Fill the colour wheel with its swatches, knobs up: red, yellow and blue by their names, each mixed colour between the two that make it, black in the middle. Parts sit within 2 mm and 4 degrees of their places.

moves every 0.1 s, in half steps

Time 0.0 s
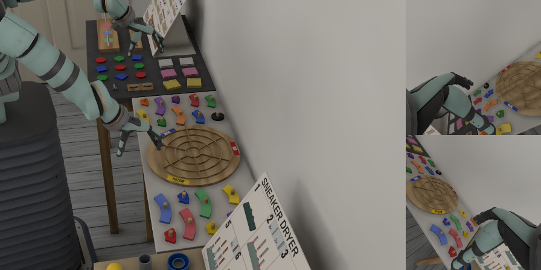C537 R465696490500600500592500538081t513490603i518589604m503589605e396598468 L461679585500600500408500462081t513510603i518411604m503410605e407643644

R496496502 L496496502
B503496497
B510487489
B519476478
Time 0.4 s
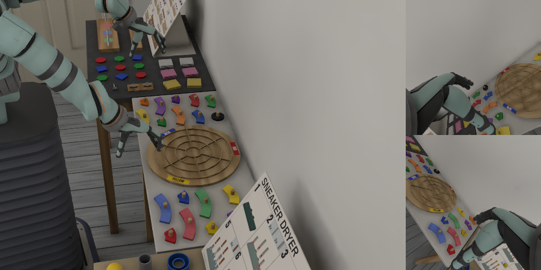C537 R465695486500600500593500536081t513490603i518589604m503589605e398598466 L464678582501600500407500464081t513510603i518411604m503410605e411643642

B527466469
L515504489 B532460464
B534457462
R500498498 B532458464
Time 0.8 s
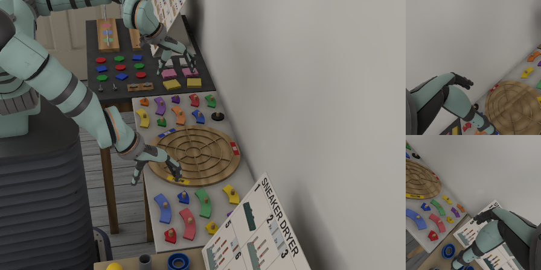C537 R479697460499600501597501525081t513490603i518589604m503589605e406598450 L488680555499600500403499474081t513510603i518411604m503410605e438643623

B527465469
B520474476
B511486487
hold
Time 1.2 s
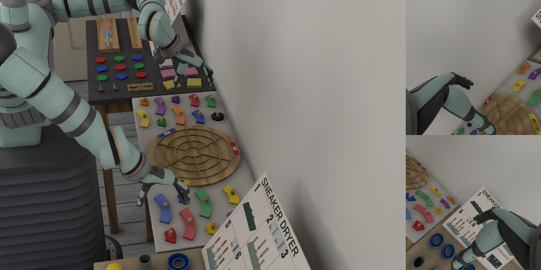C537 R482697446500600501598500520081t513490603i518589604m503589605e409597438 L497679540500600501402500480081t513510603i518411604m503410605e454643610

hold
hold
hold
hold
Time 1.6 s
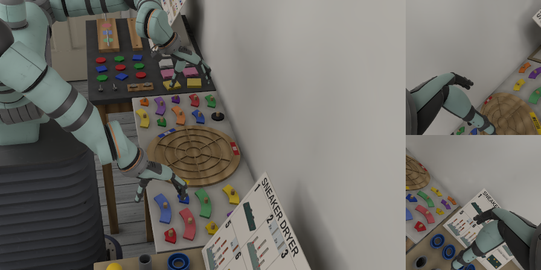C537 R481696447500600500598500520081t513490603i518589604m503589605e410598438 L496679542500600500402500480081t513510603i518411604m503410605e454643609

hold
hold
hold
hold
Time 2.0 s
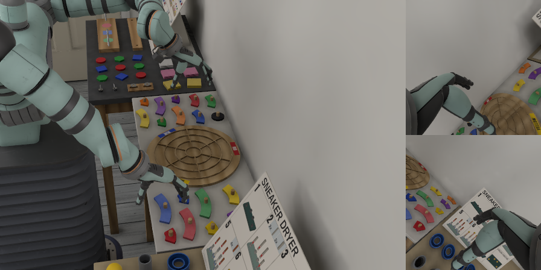C537 R481696447500600500598500520081t513490603i518589604m503589605e410598438 L496679541500600500402500480081t513510603i518411604m503410605e454643609

hold
E508506
E530521
E554537
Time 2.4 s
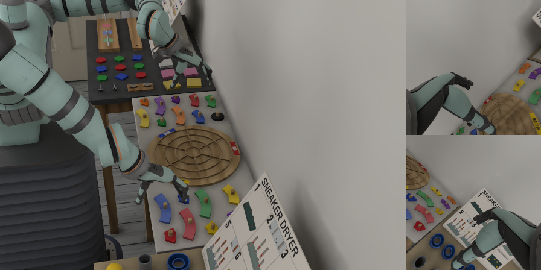C537 R482696447500600501598500520081t513490603i518589604m503589605e410598438 L496679541500600500402500480081t513510603i518411604m503410605e454643609

E565545
E554536
hold
hold
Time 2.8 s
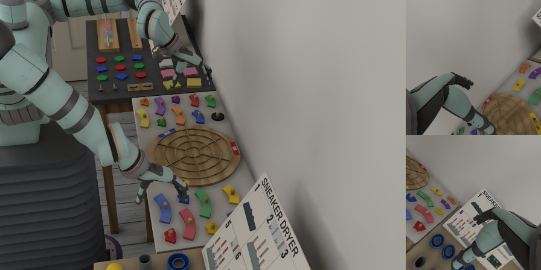C537 R481696447500600500598500520081t513490603i518589604m503589605e410598438 L496679541500600500402500480081t513510603i518411604m503410605e454643609

hold
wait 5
Li501500500
Lm501500500
Li502500500m502500500
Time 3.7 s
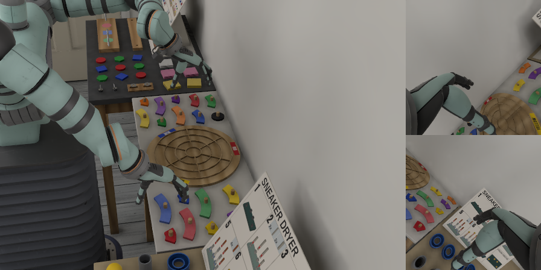C537 R482696447500600500598500520081t513490603i518589604m503589605e410598438 L496679541500600500402500480081t513510603i519411604m504410605e454643609

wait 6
Ri501500500
Rm501500500
Ri502500500m502500500
hold
hold
hold
hold
hold
R497500504 L498500508500498500500
